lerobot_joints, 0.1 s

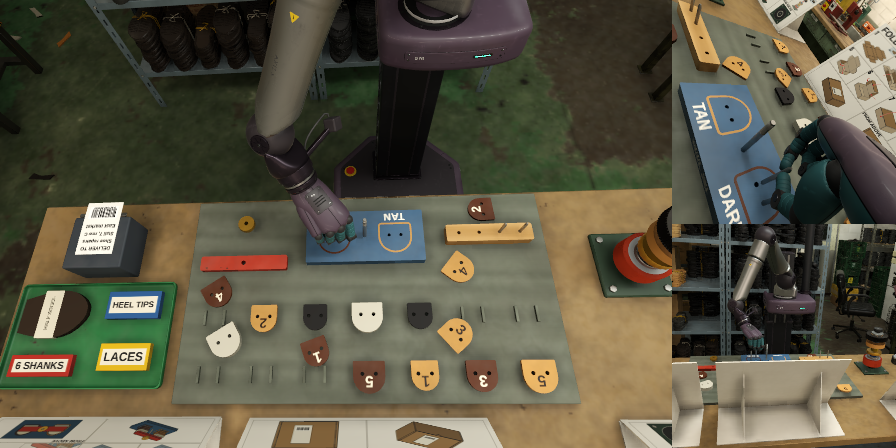R joints 35 48 -10 104 -107 -51 37, 457 -197 930, 6 5 -100, 76 64 8, 0, tips 17 37 106, 19 53 107, 7 45 65, -10 41 58, -21 41 52. Torso joints 788. Base. Camera 743 -155 1634, -39 -6 -92, 0 100 -7
{"j1.pos": 35.5, "j2.pos": 48.4, "j3.pos": -10.1, "j4.pos": 104.5, "j5.pos": -106.5, "j6.pos": -51.5, "j7.pos": 37.2, "grip.pos": 0, "thumb_x.pos": 17.2, "thumb_y.pos": 36.5, "thumb_z.pos": 106.3, "index_x.pos": 19.3, "index_y.pos": 53.0, "index_z.pos": 107.5, "middle_x.pos": 6.8, "middle_y.pos": 44.8, "middle_z.pos": 65.2, "ring_x.pos": -10.2, "ring_y.pos": 41.4, "ring_z.pos": 57.7, "little_x.pos": -21.3, "little_y.pos": 40.7, "little_z.pos": 52.3, "t1.pos": 788.2, "forward.pos": 0.0, "left.pos": 0.0, "turn_left.pos": 0.0}

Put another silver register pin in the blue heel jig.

{"j1.pos": 35.7, "j2.pos": 48.9, "j3.pos": -10.0, "j4.pos": 104.6, "j5.pos": -106.2, "j6.pos": -51.3, "j7.pos": 36.6, "grip.pos": 0, "thumb_x.pos": 17.5, "thumb_y.pos": 39.5, "thumb_z.pos": 104.5, "index_x.pos": 19.9, "index_y.pos": 49.4, "index_z.pos": 105.4, "middle_x.pos": 6.8, "middle_y.pos": 44.8, "middle_z.pos": 65.1, "ring_x.pos": -10.5, "ring_y.pos": 41.6, "ring_z.pos": 57.5, "little_x.pos": -20.6, "little_y.pos": 40.7, "little_z.pos": 52.2, "t1.pos": 788.2, "forward.pos": -0.1, "left.pos": -0.2, "turn_left.pos": 0.0}
